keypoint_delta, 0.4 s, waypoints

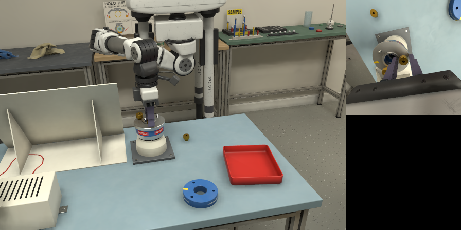R -90 449 865, 0 100 1, 22 1 -98, 31. Base. Camera 588, -2 45 89, 100 4 0

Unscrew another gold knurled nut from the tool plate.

R500500499545500490457500511 B500500500
